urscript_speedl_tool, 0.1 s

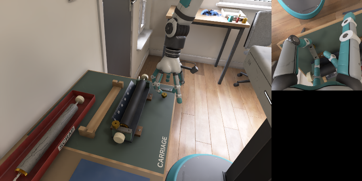R 147 443 581, -5 98 -20, -100 -6 -4, 55, tips 0 -37 146, 101 -33 139, 18 24 144, -22 33 146, -101 -33 139. Base. Camera 495, 3 61 79, 100 -4 0

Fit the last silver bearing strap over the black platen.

speedl(in_tool([-0.010, 0.073, -0.147, 0.00, 0.00, 0.00]), a=5)
rq_move(191)
set_thumb([0.000, 0.000, 0.000])
set_index([0.000, 0.000, 0.000])
set_middle([0.000, 0.000, 0.000])
set_ring([0.000, 0.000, 0.000])
set_little([0.007, 0.002, 0.009])
set_base([0.000, 0.000, 0.00])
